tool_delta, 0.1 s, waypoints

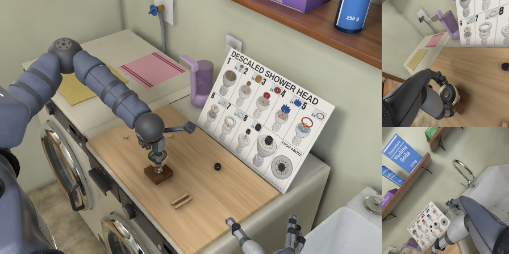R 134 615 454, -8 10 99, 100 7 7, 96, tips 15 -12 123, 21 106 124, 4 106 125, -13 107 122, -28 104 102. L -95 824 849, 0 100 0, 12 0 -99, 57, tips 15 -11 124, 24 -82 125, 6 -83 125, -10 -41 66, -22 -39 60. Camera 930, 0 64 76, 100 0 0

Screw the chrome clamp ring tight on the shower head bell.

R500500500 L499499500500500528484t500498500i500501500m500501500r500500499l500500500
